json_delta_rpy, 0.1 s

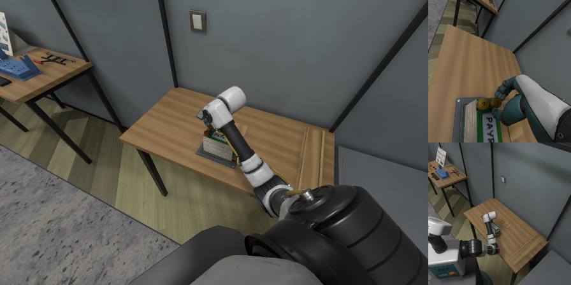R 509 -346 136, 0 -1 -100, 100 -5 0, 24, tips 14 28 124, 24 68 125, 6 66 125, -10 40 61, -21 40 55. Base. Head -34 49. Camera 76 -58 660, 52 -36 -77, -56 -83 1

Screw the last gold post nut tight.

{"arm": {"position": {"x": 0.4, "y": 0.2, "z": -0.2}, "rotation": {"roll": 0.0, "pitch": 0.2, "yaw": 11.3}, "grip": 0.27, "thumb": {"thumb_x": 0.4, "thumb_y": -1.6, "thumb_z": 0.0}, "ring": {"ring_x": 0.0, "ring_y": 0.0, "ring_z": 1.0}, "little": {"little_x": -0.4, "little_y": -0.5, "little_z": 1.4}}}
